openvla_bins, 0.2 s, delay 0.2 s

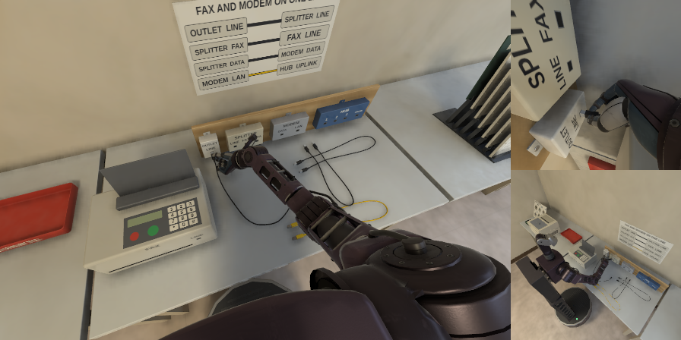R -150 -48 759, -91 -31 26, 4 59 81, 0, tips 11 31 104, 15 48 105, 6 38 53, -9 36 47, -18 35 43. Base. Head -19 55. Camera 655, 0 -57 -82

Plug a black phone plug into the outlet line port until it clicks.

128 128 128 128 128 128 0 128 128 128 128 128 128 128 128 128 128 128 128 128 128 128 128 128 128 128 128
